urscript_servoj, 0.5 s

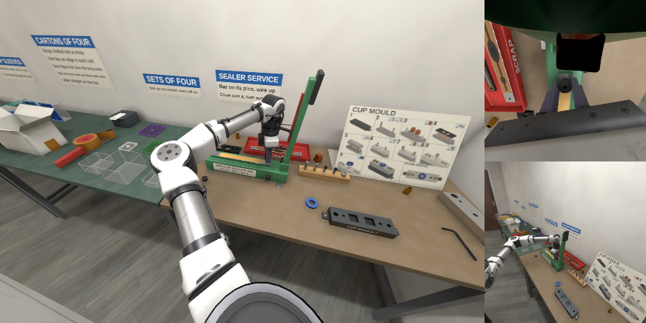R joints -53 99 84 88 -100 -96 36, 791 78 899, 0 -2 -100, -95 -31 1, 25. Torso joints 534. Base. Camera 251 25 1335, 72 22 -65, 29 -96 0
servoj([-0.9286, 1.7358, 1.4659, 1.5313, -1.7539, -1.6675, 0.6352])
rq_move(198)
set_torso([0.534])
set_base([0.000, 0.000, 0.0000])

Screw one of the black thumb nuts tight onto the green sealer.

servoj([-0.9319, 1.7070, 1.4624, 1.5412, -1.7253, -1.6642, 1.0569])
rq_move(254)
